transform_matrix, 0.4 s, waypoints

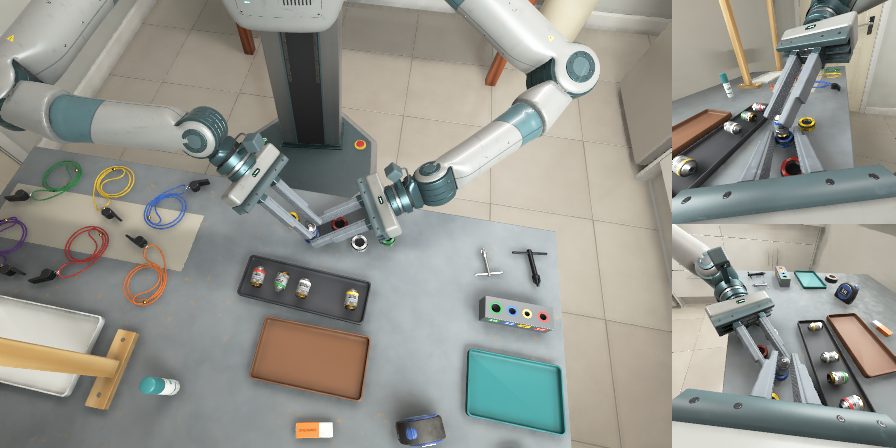R 579 105 55, 32 69 -65, 91 -42 0, 23. L 575 112 17, 32 -89 -33, -94 -34 0, 34. Camera 886 186 703, -44 -4 -90, -7 100 -1
right matrix: 0.271 0.906 0.324 0.579 0.586 -0.423 0.692 0.105 0.764 0.002 -0.646 0.055; gripper: 0.023
left matrix: 0.113 -0.941 0.318 0.575 -0.306 -0.338 -0.890 0.112 0.945 0.003 -0.326 0.017; gripper: 0.034

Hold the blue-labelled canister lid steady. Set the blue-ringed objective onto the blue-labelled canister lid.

right matrix: 0.271 0.906 0.324 0.579 0.586 -0.423 0.692 0.106 0.764 0.002 -0.645 0.049; gripper: 0.020
left gripper: 0.030
